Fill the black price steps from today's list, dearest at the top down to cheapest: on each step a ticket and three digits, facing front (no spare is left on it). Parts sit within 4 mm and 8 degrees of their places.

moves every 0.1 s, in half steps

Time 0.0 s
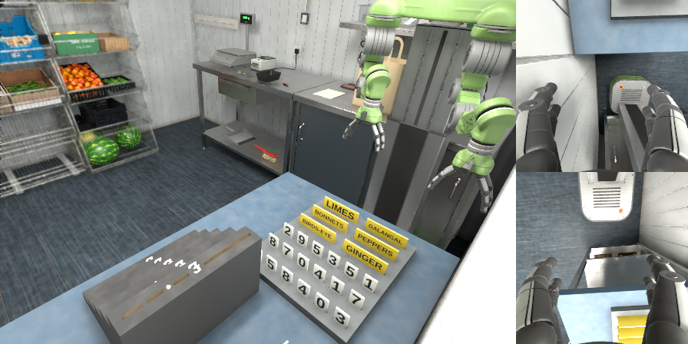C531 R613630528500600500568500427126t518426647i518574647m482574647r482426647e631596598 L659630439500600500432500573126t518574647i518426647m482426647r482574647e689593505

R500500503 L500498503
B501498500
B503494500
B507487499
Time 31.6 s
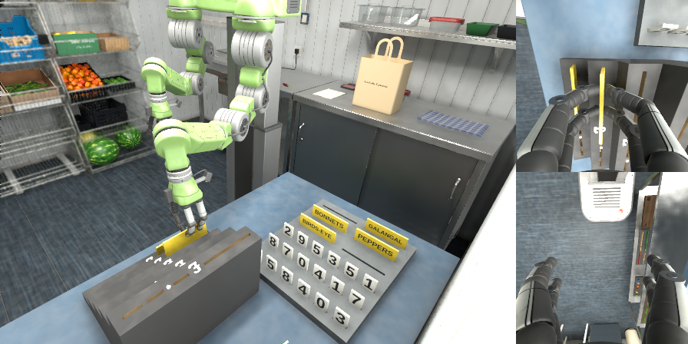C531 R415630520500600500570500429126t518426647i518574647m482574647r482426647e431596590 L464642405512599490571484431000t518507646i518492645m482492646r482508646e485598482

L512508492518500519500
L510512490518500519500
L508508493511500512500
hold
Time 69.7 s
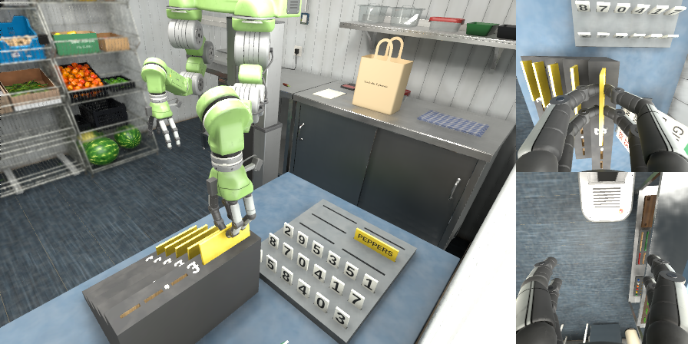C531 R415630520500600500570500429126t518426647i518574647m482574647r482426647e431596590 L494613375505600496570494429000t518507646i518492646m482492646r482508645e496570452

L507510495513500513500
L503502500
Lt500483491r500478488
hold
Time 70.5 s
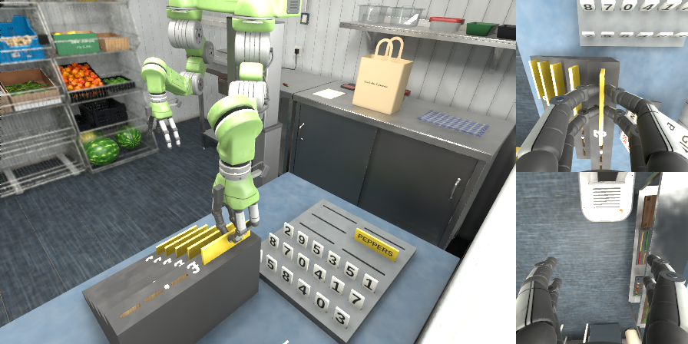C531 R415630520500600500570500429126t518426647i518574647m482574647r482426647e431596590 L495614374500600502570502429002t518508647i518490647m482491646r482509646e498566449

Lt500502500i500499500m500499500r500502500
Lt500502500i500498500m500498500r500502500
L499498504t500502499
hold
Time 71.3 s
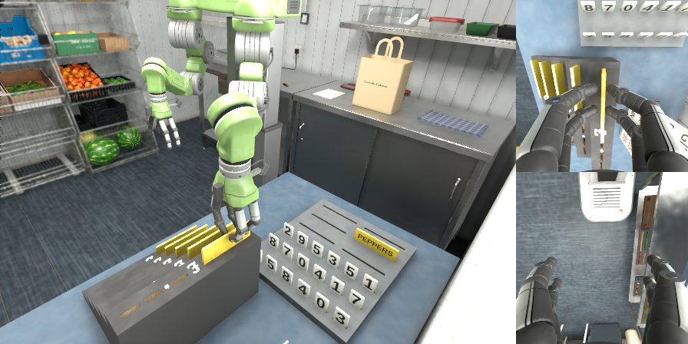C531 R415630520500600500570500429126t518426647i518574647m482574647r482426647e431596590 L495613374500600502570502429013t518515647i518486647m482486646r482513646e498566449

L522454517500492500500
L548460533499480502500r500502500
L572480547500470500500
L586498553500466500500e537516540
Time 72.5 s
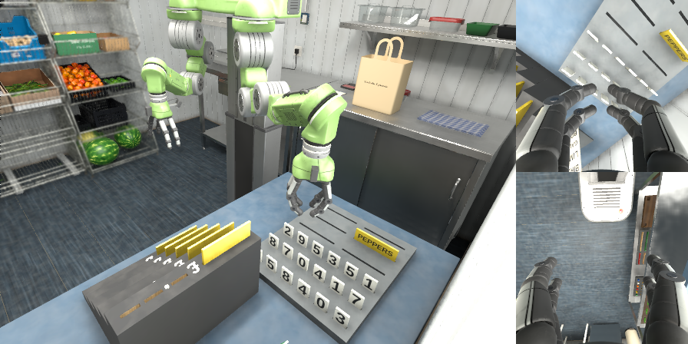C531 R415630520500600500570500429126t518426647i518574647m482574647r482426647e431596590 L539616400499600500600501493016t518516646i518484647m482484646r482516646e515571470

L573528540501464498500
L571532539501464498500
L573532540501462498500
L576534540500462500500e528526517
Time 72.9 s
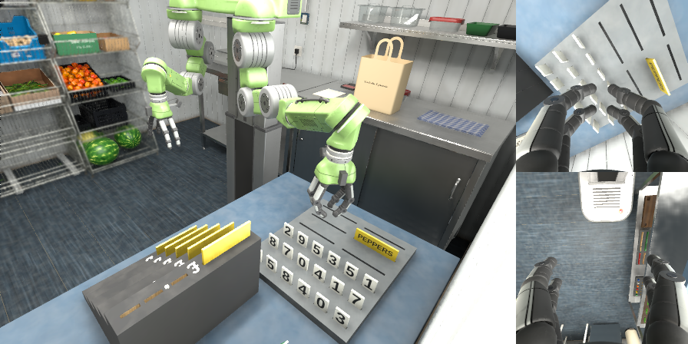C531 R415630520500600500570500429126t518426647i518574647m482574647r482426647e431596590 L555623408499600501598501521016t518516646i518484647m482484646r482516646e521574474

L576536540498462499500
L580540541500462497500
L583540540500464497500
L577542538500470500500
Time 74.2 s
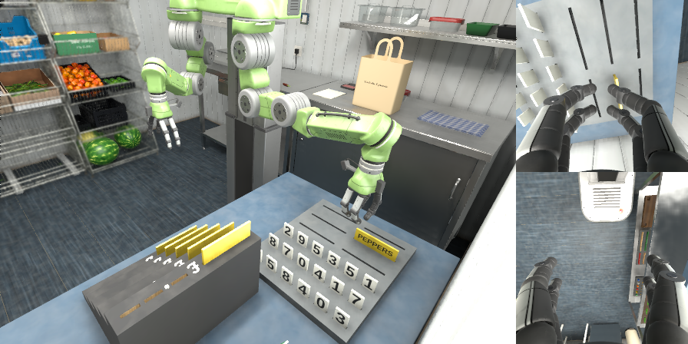C531 R415630520500600500570500429126t518426647i518574647m482574647r482426647e431596590 L579636419500600501585500553016t518516646i518484647m482484646r482516646e531582479

hold
hold
hold
B503500499
B513500495
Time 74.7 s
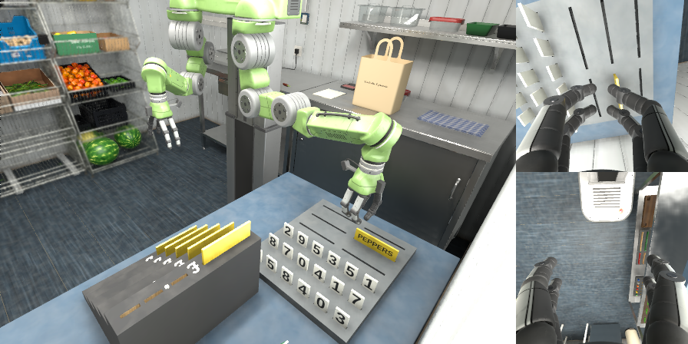C531 R415630520500600500570500429126t518426647i518574647m482574647r482426647e431596590 L578636418500600500585500553016t518516646i518484647m482484646r482516646e531582478

B527500489
B540500484
B548500482
B551500481
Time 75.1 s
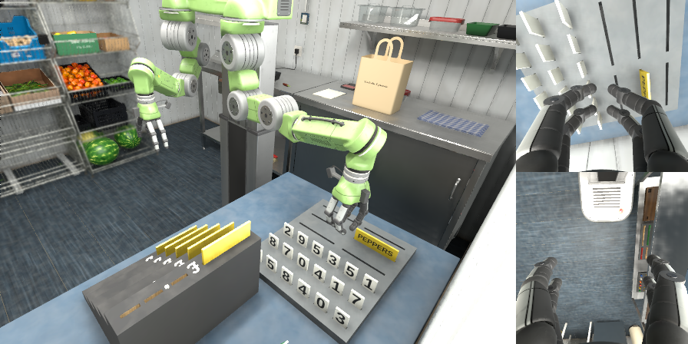C531 R403630513500600500567500426126t518426647i518574647m482574647r482426647e421596581 L562636404500600500587500549016t518516646i518484647m482484646r482516646e516582466

B548500481
B540500484
B528500489
B514500495
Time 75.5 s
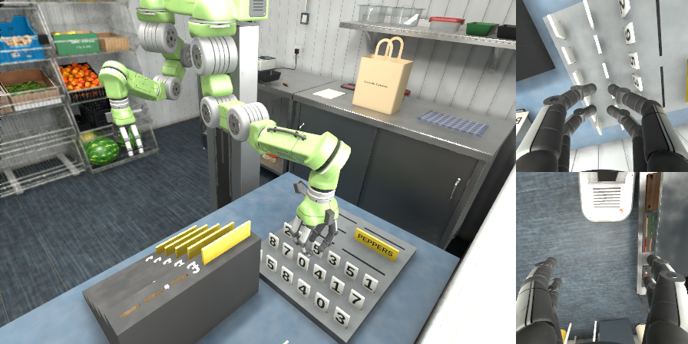C531 R386631503500600500564500423126t518426647i518574647m482574647r482426647e409596573 L540636387500600501589499545016t518516646i518484647m482484646r482516646e499582452

hold
hold
hold
hold
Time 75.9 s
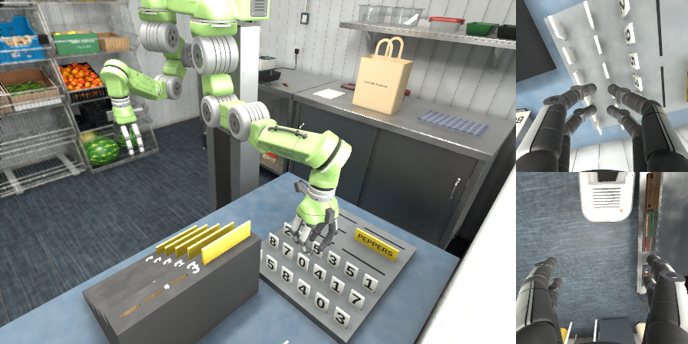C531 R388630504500600500564500423126t518426647i518574647m482574647r482426647e409596572 L542636388500600500589500545016t518516646i518484647m482484646r482516646e499582452

hold
hold
hold
hold
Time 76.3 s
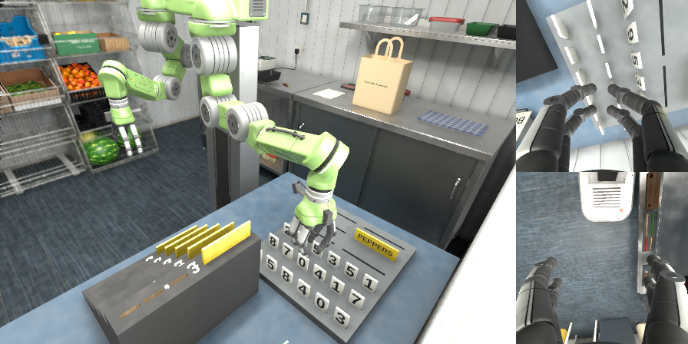C531 R386631503500600500564500423126t518426647i518574647m482574647r482426647e409596572 L540636387500600501589500545016t518516646i518484647m482484646r482516646e498582451

hold
L520508511500496500500
L539518518500488500500
L553526524500480500500
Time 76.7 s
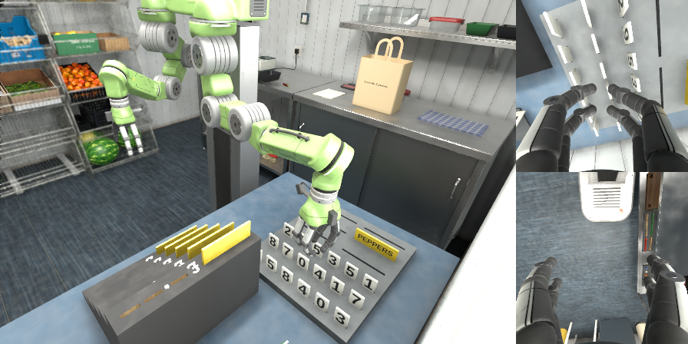C531 R387630503500600500564500423126t518426647i518574647m482574647r482426647e409596572 L544638389500600501588500548016t518516646i518484647m482484646r482516646e500582451

L557530528498472499500
L559532529498468499500
L556532529498470499500
L548526523498476499500
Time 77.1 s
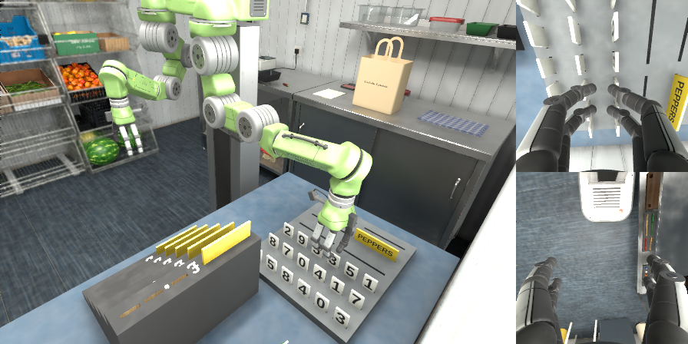C531 R387630503500600500564500423126t518426647i518574647m482574647r482426647e409596572 L557645395500600500576500566016t518516646i518484647m482484646r482516646e506584453

L536520519498484499500
L523512513500490500500
L515510510500496500500
L508504506
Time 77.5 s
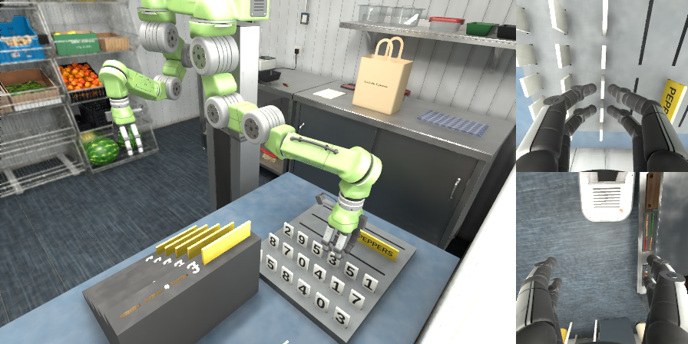C531 R387630503500600500564500423126t518426647i518574647m482574647r482426647e409596572 L563649397499600500570501572016t518516646i518484647m482484646r482516646e510585453

hold
hold
hold
L498512499
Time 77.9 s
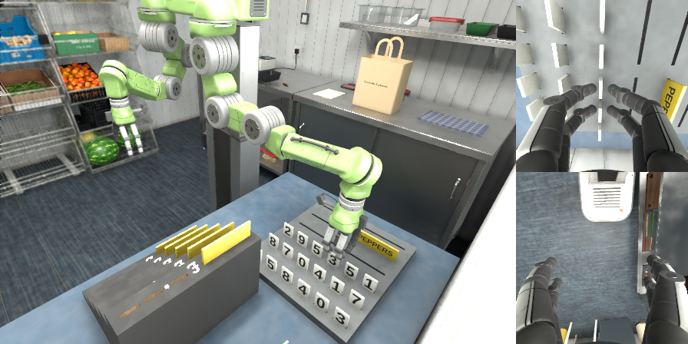C531 R387630503500600500564500423126t518426647i518574647m482574647r482426647e409596572 L563649398499600500570500572016t518516646i518484647m482484646r482516646e510585453

L498526496500500497500t500499500i500502499m500502500r500499500
L497530498t500497499i500507498m500505498r500495498
L497524500t500499500i500502500m500501500r500499500
L498514503t500497499i500506498m500505498r500495498
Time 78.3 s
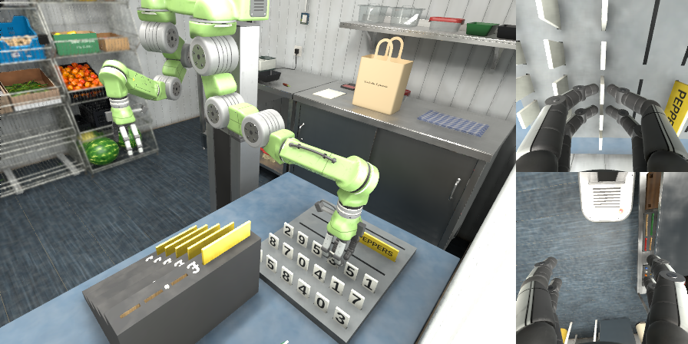C531 R387630503500600500564500423126t518426647i518574647m482574647r482426647e409596572 L563655397501600500570500572010t518514646i518488646m482487645r482513646e509588453

Lt500501501i500498501m500499501r500501501
hold
Lt500499501i500500501m500500501r500500501
Lt500495500i500504500m500503500r500496500
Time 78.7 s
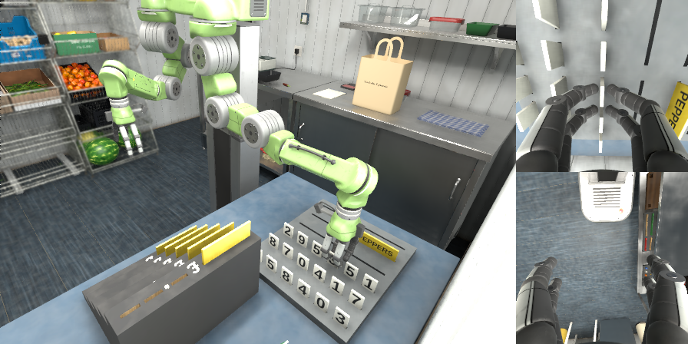C531 R387630503500600500564500423126t518426647i518574647m482574647r482426647e409596572 L563655397501600500570500572010t518513647i518487647m482487646r482513646e509588453

Li500505500m500504500r500496500
Lt500495500i500505500m500504500r500496500
Lt500499500i500501500m500504500r500496500
L499500502i500500499m500504501r500496501
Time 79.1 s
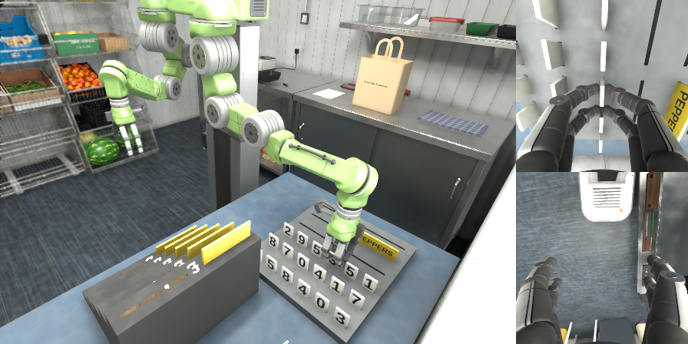C531 R387630503500600500564500423126t518426647i518574647m482574647r482426647e409596572 L563655397501600500570500572004t518510647i518490647m482492646r482508646e509588453

Lt500500499i500500499m500504500r500496500
Lt500495498i500506498m500503498r500496498
Lt500489495i500516494m500513493r500487493
Lt500483492i500525488m500521487r500479487
Lt500482490i500526485m500523486r500477486
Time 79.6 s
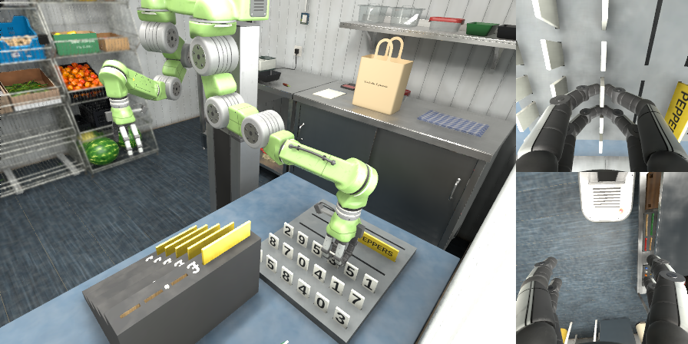C531 R387630503500600500564500423126t518426647i518574647m482574647r482426647e409596572 L563656397501600500570500572000t518508646i518492646m482495645r482505645e509588453

Li500525486
hold
Lt500482491
L499496502
L499490502
L499484502
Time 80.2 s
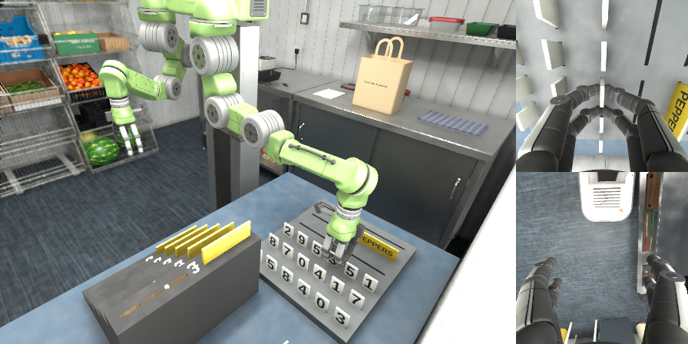C531 R387630503500600500564500423126t518426647i518574647m482574647r482426647e409596572 L563655397501600500570500572000t518508646i518492646m482495645r482505645e509588453

L500482503
L499482502
L499482502
L499482502
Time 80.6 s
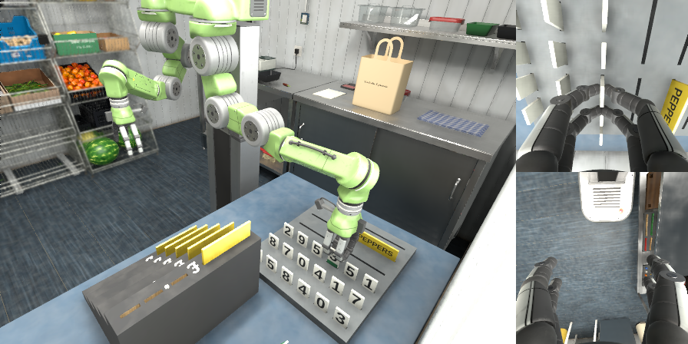C531 R387630503500600500564500423126t518426647i518574647m482574647r482426647e409596572 L563651397501600500570500572000t518508646i518492646m482495645r482505645e509587453

L500478503
L499476502
L499482502
hold
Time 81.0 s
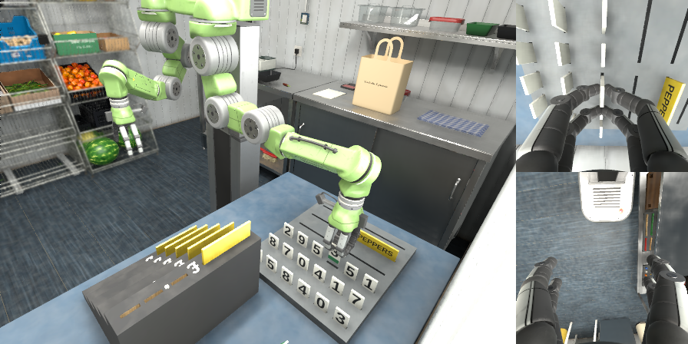C531 R387630503500600500564500423126t518426647i518574647m482574647r482426647e409596572 L563647397501600500570500572000t518508646i518492646m482495645r482505645e509585453

hold
hold
L496468502499506492500
L492436501497512482500
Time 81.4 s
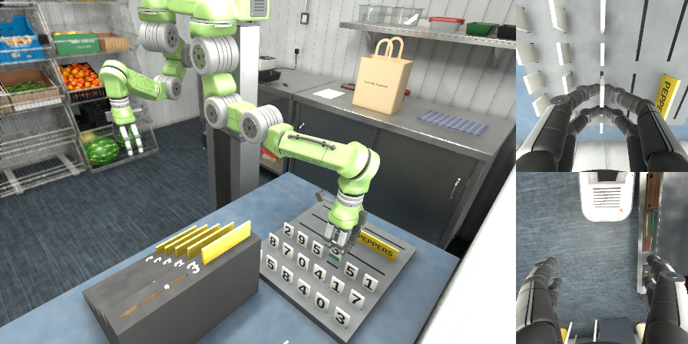C531 R387630503500600500564500423126t518426647i518574647m482574647r482426647e409596572 L563643397505600499572497569000t518508646i518492646m482495645r482505645e508585454

L484414500496516473500
L476408499496520469500
L459406493497522465500
L446408490499522463500e441514520
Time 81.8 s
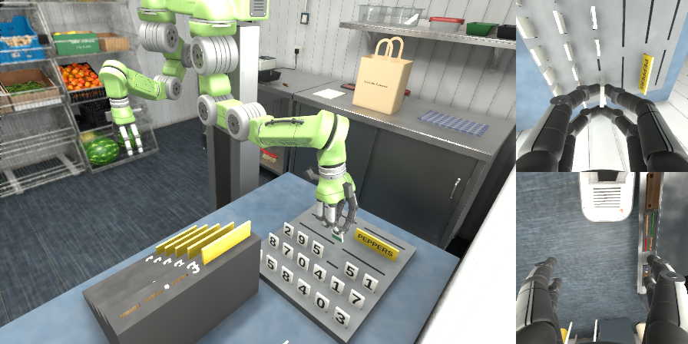C531 R387630504500600500564500423126t518426647i518574647m482574647r482426647e409596572 L557624395528596494579481559000t518508646i518492646m482495645r482505645e497585459

L432418486499524466500e443524514
L420428485502524468500e447530509
L412440486505522468500e447530506
L403448487505522471500e447522509
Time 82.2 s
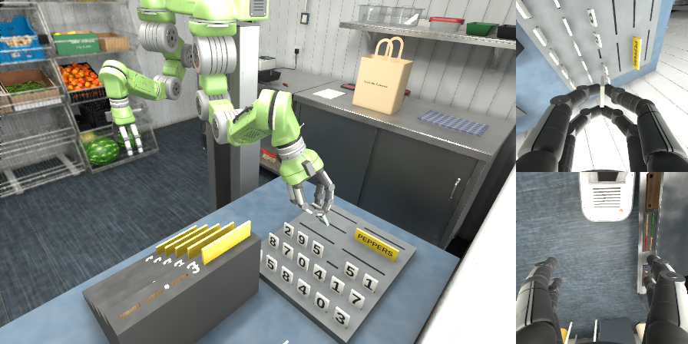C531 R387630503500600500564500423126t518426647i518574647m482574647r482426647e409596572 L540609392549587488580461545000t518508646i518492646m482495645r482505645e485591461

L398458490506522474500e449518513
L395466491507522475500e453522508
L394474492509522476500e455520505
L392482491509524479500
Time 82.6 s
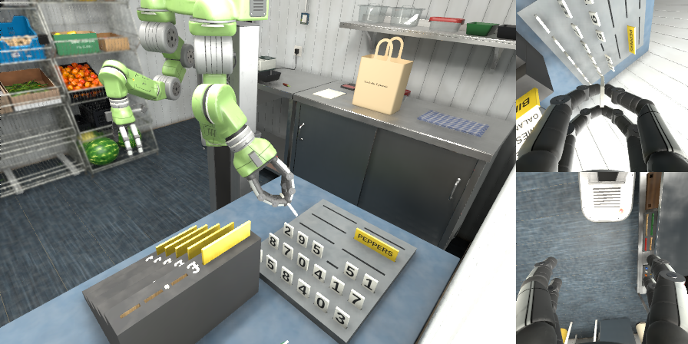C531 R387630503500600500564500423126t518426647i518574647m482574647r482426647e409596572 L518602389561577483578444529000t518508646i518492646m482495645r482505645e475595464

L391488493509524482500
L390492497510524485500
L390498500510524487500
L390504500510524490500
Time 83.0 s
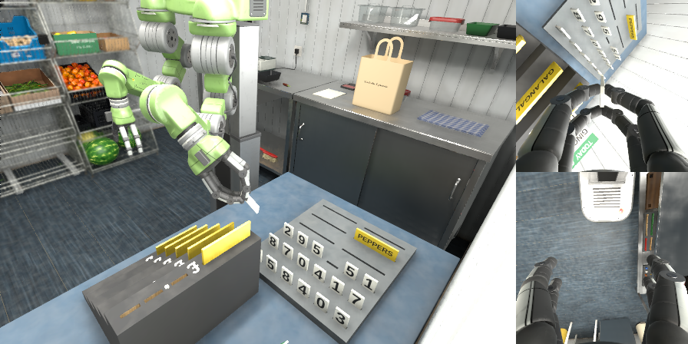C531 R387630503500600500564500423126t518426647i518574647m482574647r482426647e409596572 L495600388566571477574434511000t518508646i518492646m482495645r482505645e467596467

L392510501512524492500
L393518502511526493500
L394524505510528497500
L395530506510526500500
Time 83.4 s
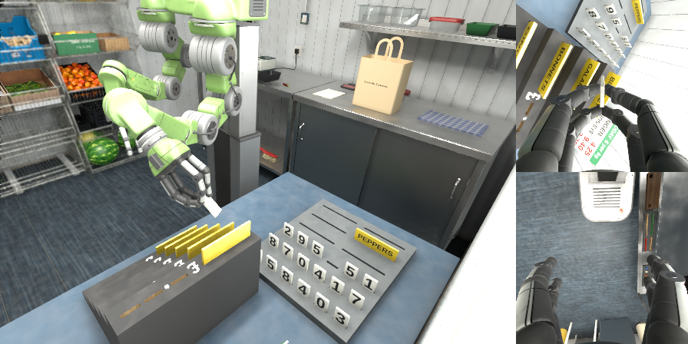C531 R386630503500600500564500423126t518426647i518574647m482574647r482426647e409596572 L472604388564570469572431493000t518508646i518492646m482495645r482505645e461596469

L397534507512526502500
L401540508512528504500
L406548509511530509500
L410554510511530512500
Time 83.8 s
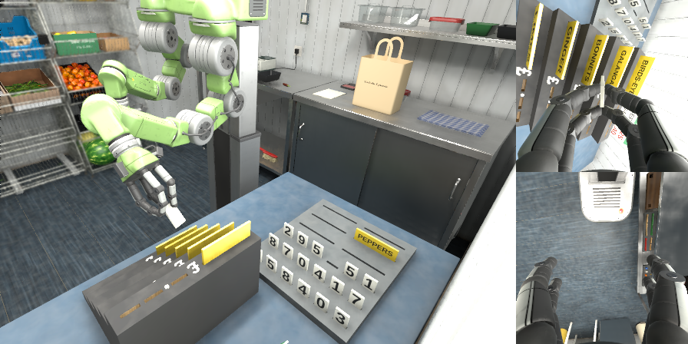C531 R386630503500600500564500423126t518426647i518574647m482574647r482426647e409596572 L451613389555575463570434473000t518508646i518492646m482495645r482505645e456597471

L414562511511530512500
L420568511512528514500
L427574511511530519500
L434580512511530522500
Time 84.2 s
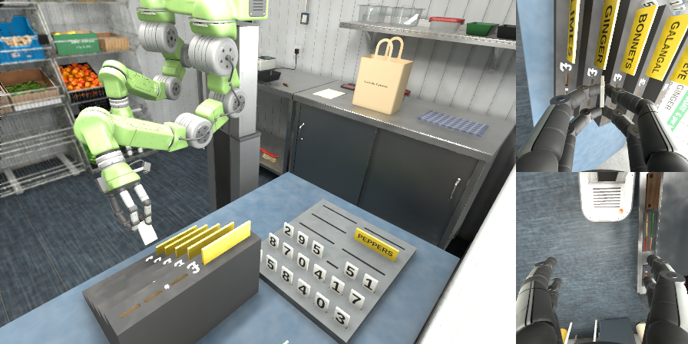C531 R386630503500600500564500423126t518426647i518574647m482574647r482426647e409596572 L434628391538583459569445453000t518508646i518492646m482495645r482505645e455600473

L448582510511528522500
L462580506509526520500
L478568503508522519500
L489552501505516517500
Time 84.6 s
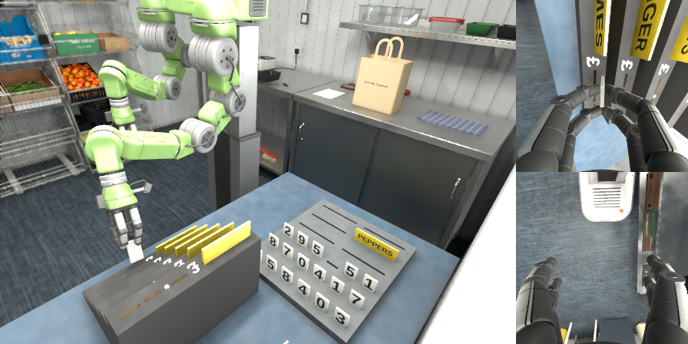C531 R386630503500600500564500423126t518426647i518574647m482574647r482426647e409596572 L426644392520589460566458438000t518508646i518492646m482495645r482505645e458606476

L498538499503510510500
L502526497501504506500
L503512500500502503500
L502502501
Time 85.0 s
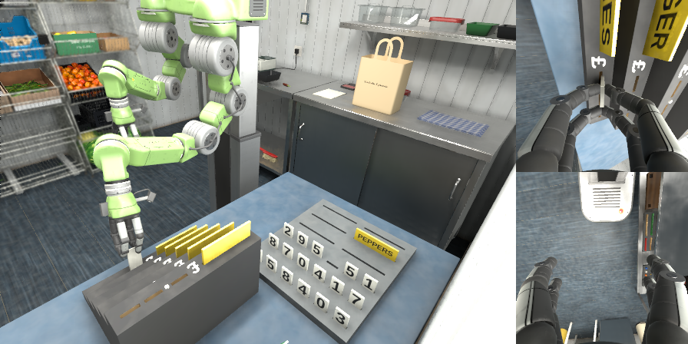C531 R386630503500600500564500423126t518426647i518574647m482574647r482426647e409596572 L426649391515590460565461435000t518508646i518492646m482495645r482505645e460608478

hold
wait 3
L503502502500498500500
L505508504502498501500
L504508508
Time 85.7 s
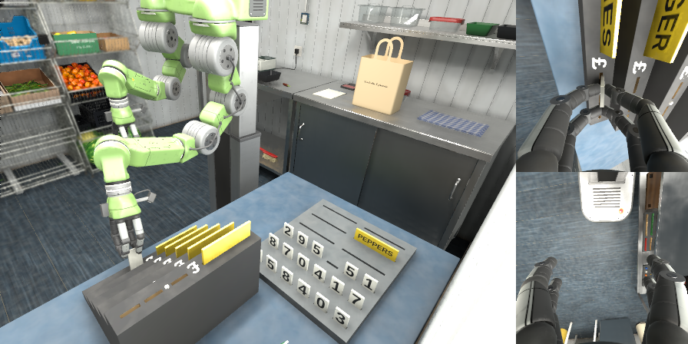C531 R386630503500600500564500423126t518426647i518574647m482574647r482426647e409596572 L426650391515591461566461436000t518508646i518492646m482495645r482505645e460608478

L503504510503498502500
L506500502512498507500
L509498492526496513500
L511500483534496515500
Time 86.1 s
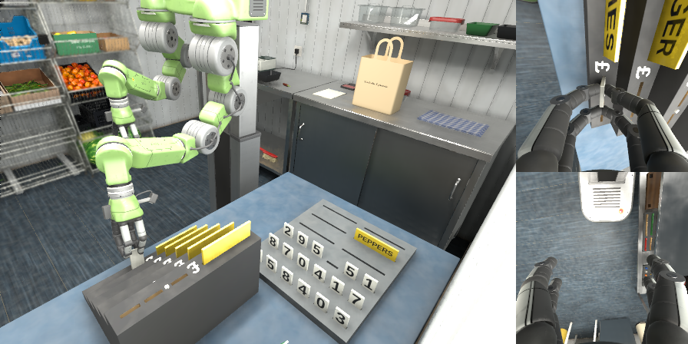C531 R386630504500600500564500423126t518426647i518574647m482574647r482426647e409596572 L427651392511595470569471434000t518508646i518492646m482495645r482505645e460607475

L512504479537496514500
L510512477537498514500
L509518479534498512500
L506514487522498507500
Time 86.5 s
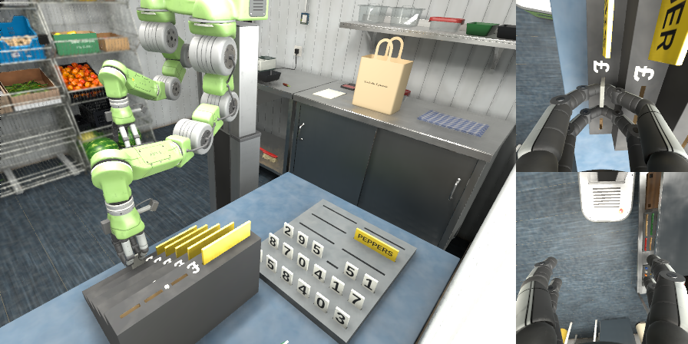C531 R386630503500600500564500423126t518426647i518574647m482574647r482426647e409596572 L429653388502600496572496430000t518508646i518492646m482495645r482505645e457600461

hold
hold
hold
Lt500487494i500520490m500517491r500483491
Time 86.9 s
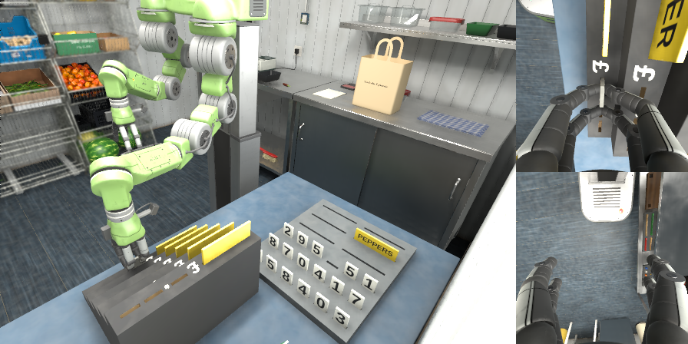C531 R387630503500600500564500423126t518426647i518574647m482574647r482426647e409596572 L429654387501600500572499431000t518508646i518492646m482495645r482505645e457599458

Lt500495498i500507497m500506497r500494497
Lt500501500i500499500m500499500r500501500
Lt500501500i500499500m500499500r500501500
Lt500502500i500499500m500499500r500502500
Lt500502500i500498500m500498500r500502500
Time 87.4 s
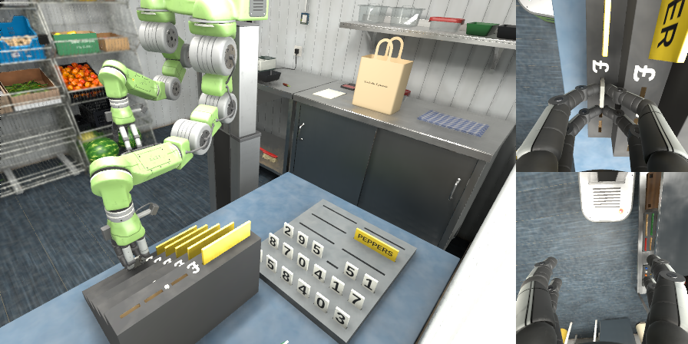C531 R386630503500600500564500423126t518426647i518574647m482574647r482426647e409596572 L429654387501600499572499431005t518511647i518490647m482492645r482507645e457599458

hold
Lr500502500
Lt500501500i500498500m500499500r500503500
L500494503m500498500r500504500
L500484503
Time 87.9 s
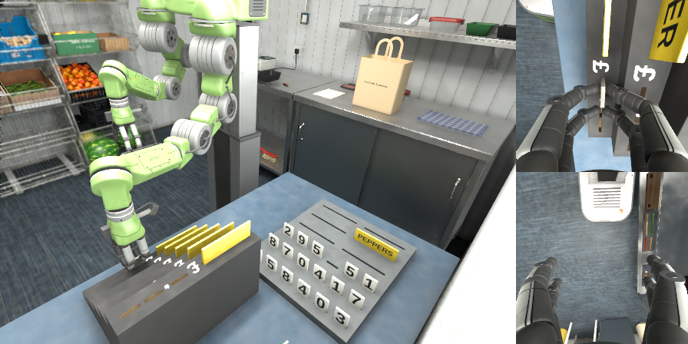C531 R386630503500600500564500423126t518426647i518574647m482574647r482426647e409596572 L429654387501600499572499431009t518512647i518488647m482491645r482509645e457599459

L502462504500498500500t500503500i500497500m500495501r500506501
L503440505500492500500i500497500m500495501
L517420511500482500500t500503500r500504501
L533410519500472500500
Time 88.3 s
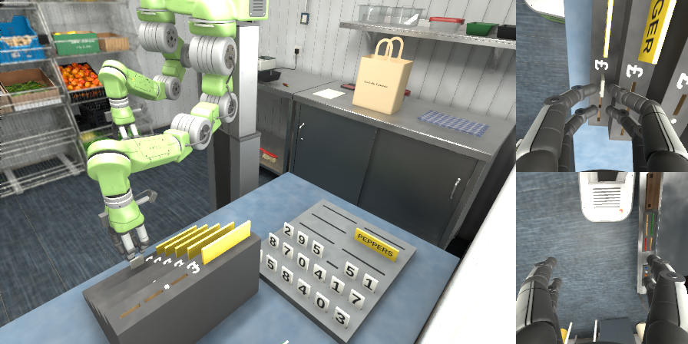C531 R386630503500600500564500423126t518426647i518574647m482574647r482426647e409596572 L430642388501600499576499436014t518515647i518485647m482486646r482514646e457593459

L560420527500466500500m500498500e524468521
L582438535502464501500e532486531
L598460537503462500500e537500534
L607476536501458498500e535506536
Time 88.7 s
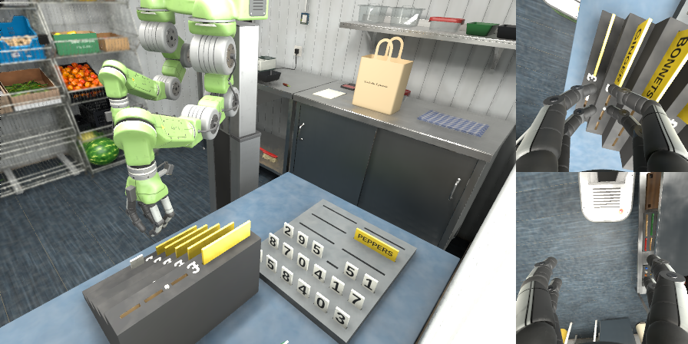C531 R387630503500600500564500423126t518426647i518574647m482574647r482426647e409596572 L446629394500600499590499457015t518516647i518484647m482484646r482515646e464590466

L609490533501456498500e532512533
L610494532503456500500e530512529
L614498527501456498500e528510522
L612502523501456498500e526508518
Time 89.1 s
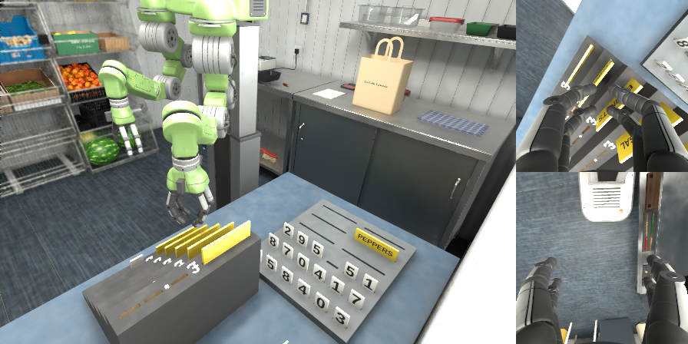C531 R386630503500600500564500423126t518426647i518574647m482574647r482426647e409596572 L469627400500600499599500488015t518516647i518484647m482484646r482515646e470592473

L613502521501454498500
L616500518500454500500
L614498517500456500500
L614498514501456498500
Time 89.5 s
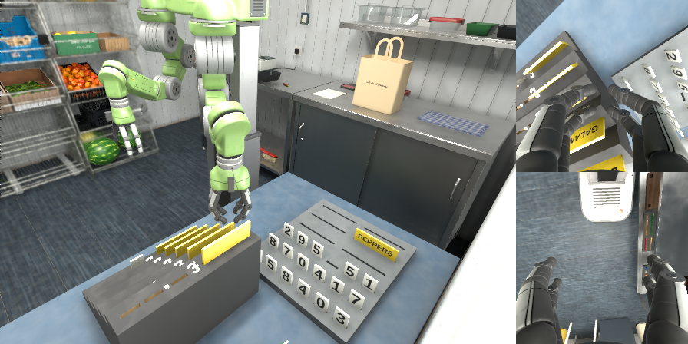C531 R387630503500600500564500423126t518426647i518574647m482574647r482426647e409596572 L493627404500600499598501520015t518516647i518484647m482484646r482515646e476592474

L613502508501456498500
L612508504500458497500e537510473
L611518502500460497500
L607532498500462497500
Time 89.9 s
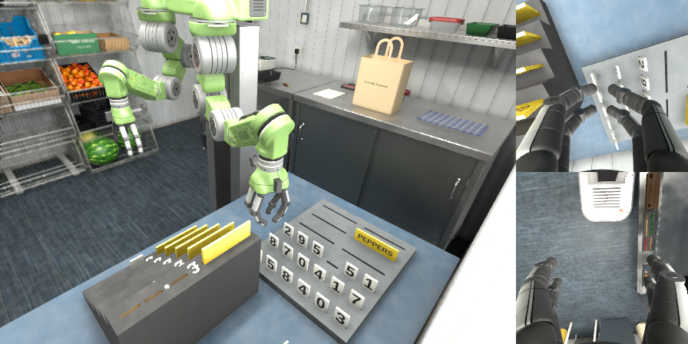C531 R387630503500600500564500423126t518426647i518574647m482574647r482426647e409596572 L516629405500600500587500549015t518516647i518484647m482484646r482515646e483593469

L587554497500464500500e533518481
L564568497498468499500e523518490
L538566497498476496500
L517556498498482496500
